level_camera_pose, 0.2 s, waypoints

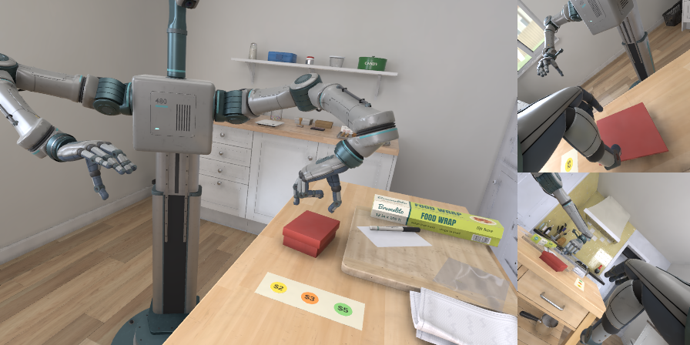R -288 259 656, 65 71 -27, 66 -70 -27, 93, tips 15 -10 122, 21 103 119, 4 105 123, -13 105 119, -28 102 98. L 157 282 683, 4 100 3, 95 -3 -31, 41, tips 15 -6 120, 15 -88 119, 6 -36 87, -9 -32 79, -19 -32 71. Camera 382, 3 30 95, 100 -10 0
R428565414565571473566430473093t500500500i500500500m500500500r500500500l500500500 L539571421504600503595497469041t500500500i500500500m500500500r500500500l500500500

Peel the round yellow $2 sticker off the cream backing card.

L539571419505600504599495485026t501489486i502511485l501500500
